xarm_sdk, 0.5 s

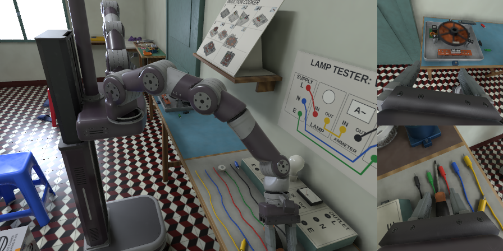R 411 -688 30, -12 -60 -79, -98 21 -1, 46. L 215 503 142, 74 -13 -66, -19 -98 -2, 94. Base. Camera 36 -946 603, 29 82 -49, 95 -31 5
right.set_servo_cartesian([411.4, -688.3, 30.0, -179.5, -37.7, -102.2])
right.set_gripper_position(414)
left.set_servo_cartesian([215.3, 503.4, 141.8, -178.6, -48.9, -11.8])
left.set_gripper_position(850)
base.move(0.0, 0.0, 0.0)

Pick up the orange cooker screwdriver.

right.set_servo_cartesian([410.3, -693.8, 22.6, -179.4, -38.1, -102.2])
left.set_servo_cartesian([215.3, 503.8, 141.6, -178.6, -48.9, -11.7])
base.move(-0.2, 0.2, 0.0)
